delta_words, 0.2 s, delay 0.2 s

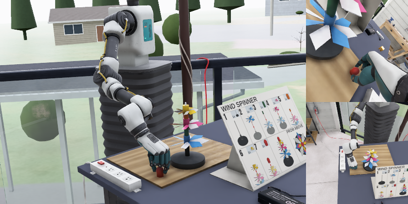R -6 559 1261, 0 100 0, 86 0 -51, 14, tips 15 26 125, 15 67 126, 6 43 74, -10 40 66, -21 39 60. Base. Camera 595, -1 24 97, 100 6 0

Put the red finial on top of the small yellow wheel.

R right 1 up 22 away 1 ccw 2 close 14t501515496i502486495m500500497r500500497l501500497 B500500500
